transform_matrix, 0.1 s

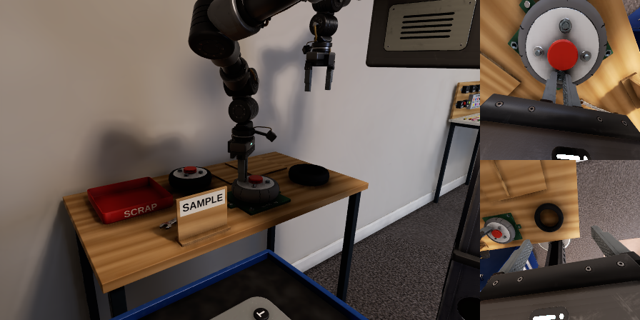R 440 -300 1170, 0 0 -100, -19 -98 0, 110. L 498 64 914, 0 0 -100, -38 93 0, 13. Base. Camera -58 769 1255, 60 -74 -30, -78 -63 1
right matrix: 0.982 -0.187 -0.001 0.440 -0.187 -0.982 0.002 -0.300 -0.001 -0.002 -1.000 1.170; gripper: 0.110
left matrix: -0.926 -0.378 0.002 0.498 -0.378 0.926 0.003 0.064 -0.003 0.002 -1.000 0.914; gripper: 0.013
base: 0.000 0.000 0.000

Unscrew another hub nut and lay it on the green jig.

left matrix: -0.598 -0.802 0.000 0.497 -0.802 0.598 0.003 0.065 -0.002 0.002 -1.000 0.914; gripper: 0.010
